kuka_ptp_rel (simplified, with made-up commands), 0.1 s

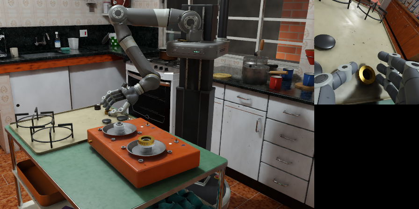R joints 63 81 22 133 34 -109 72, 441 -282 35, 61 -60 -51, -46 -80 39, 43, tips 0 -33 175, 30 33 178, 0 34 178, -30 33 178. Torso joints 942. Base. Camera 1651 639 545, -84 -44 -31, -47 88 1

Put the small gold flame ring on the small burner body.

GRIP(36.7)
SET_thumb({thumb_x 0.0, thumb_y 11.0, thumb_z 0.0})
SET_index({index_x 0.0, index_y -8.9, index_z -0.1})
SET_middle({middle_x 0.0, middle_y -9.3, middle_z -0.1})
SET_ring({ring_x 0.0, ring_y -8.9, ring_z -0.1})
